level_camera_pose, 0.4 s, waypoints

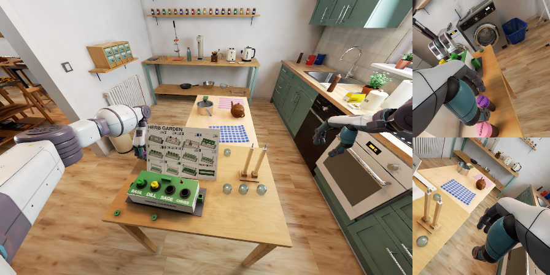R 464 370 381, 0 100 0, -6 0 100, 45, tips 21 25 153, 34 90 155, 9 91 155. L -392 636 596, 0 100 0, -9 0 100, 43, tips 21 -26 153, 34 -90 155, 9 -90 154. Base. Camera 713, 0 65 76, 100 0 0
R616593345500600500494500600045t500500500i500500500m500500500 L402659399500600500491500600043t500500500i500500500m500500500 B500500500

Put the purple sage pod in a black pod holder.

R616593345500600500493500600045i500501500 L402659399500600500491500600036t500496500i500505500m500504500
